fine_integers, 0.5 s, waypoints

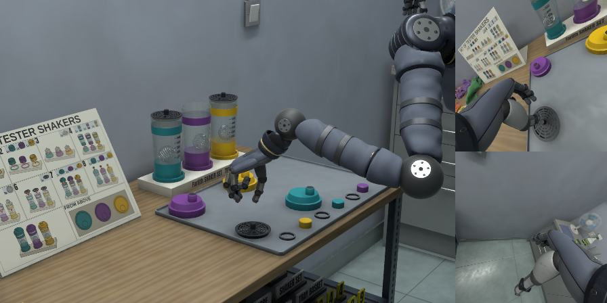R 588 -31 449, 0 0 -100, 100 0 0, 96, tips 15 -12 123, 21 106 124, 4 106 125, -13 107 122, -28 104 102. L 130 608 90, 0 0 -100, -49 -87 0, 26, tips 15 -26 124, 24 -67 126, 6 -67 126, -10 -40 66, -21 -39 60. Base. Camera -1439 1007 738, 93 -21 -31, -22 -98 0
58814,-3099,44910,-22213,-22211,14,9600,1495,-1205,12306,2111,10565,12424,395,10632,12532,-1254,10668,12163,-2815,10435,10223,12982,60834,9029,-30371,7875,-56,2619,1474,-2617,12434,2383,-6728,12557,620,-6745,12565,-957,-3998,6576,-2128,-3907,5969,0,0,0

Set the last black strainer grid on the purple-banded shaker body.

58881,-3115,44905,-22215,-22213,5,9600,1492,-1200,12307,2113,10562,12425,393,10631,12533,-1256,10666,12164,-2816,10434,10224,10601,59831,7424,-30403,8037,48,2621,1547,-2658,12509,2381,-6734,12555,618,-6752,12562,-960,-4002,6496,-2096,-3911,5939,1,20,2
